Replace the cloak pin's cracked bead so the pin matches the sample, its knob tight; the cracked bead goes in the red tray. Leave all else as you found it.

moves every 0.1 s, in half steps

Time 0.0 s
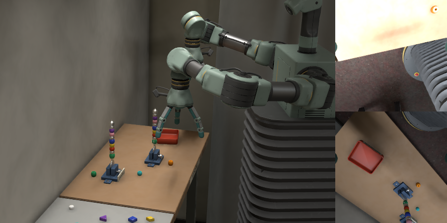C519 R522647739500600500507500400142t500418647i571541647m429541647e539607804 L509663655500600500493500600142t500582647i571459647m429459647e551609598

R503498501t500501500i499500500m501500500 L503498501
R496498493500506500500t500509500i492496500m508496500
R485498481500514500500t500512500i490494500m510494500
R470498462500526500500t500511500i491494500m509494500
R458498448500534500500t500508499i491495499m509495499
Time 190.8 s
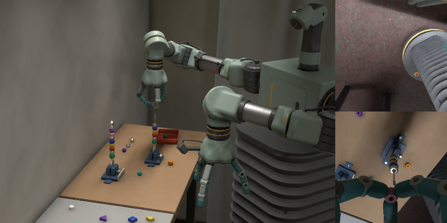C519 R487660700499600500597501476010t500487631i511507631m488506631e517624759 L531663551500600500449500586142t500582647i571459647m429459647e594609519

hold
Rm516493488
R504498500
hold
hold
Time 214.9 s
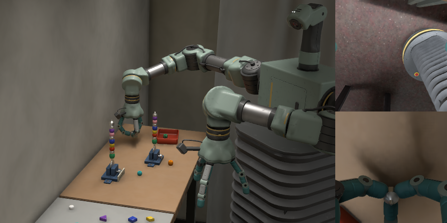C519 R464704744500600500458500591011t500487631i512507631m488507631e527627768 L531663551500600500449500586142t500582647i571459647m429459647e594609519

R508368489500466500500
R512370480500456500500
R519374472500452500500
R526380461500450500500
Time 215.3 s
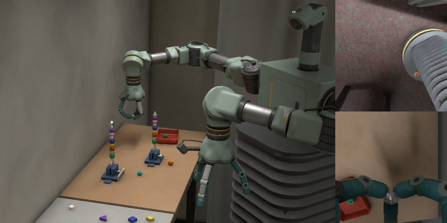C519 R465685741500600500439500579011t500487631i512507631m488507631e530624769 L531663551500600500449500586142t500582647i571459647m429459647e594609519

R532386451500450500500
R539394438500450500500
R542398427500448500500
R548406417500448500500
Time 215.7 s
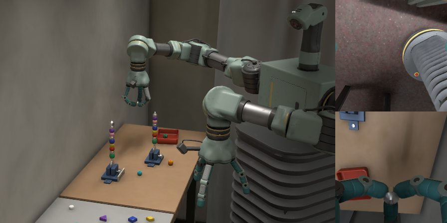C519 R471668731500600500419500559011t500487631i512507631m488507631e530623769 L531663551500600500449500586142t500582647i571459647m429459647e594609519

R553416410500448500500
R558430402500450500500
R563448395500450500500e457500467
R565468389502450499500e452498462 Le496498502
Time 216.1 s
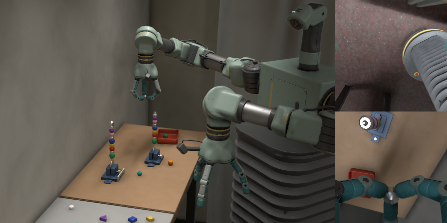C519 R479658716499600500406499535011t500487631i512507631m488507631e525624766 L531663551500600500449500586142t500582647i571459647m429459647e594609519

R566484387502450499500
R558502402500454500500
R544518426499458498500
R529524457499466498500
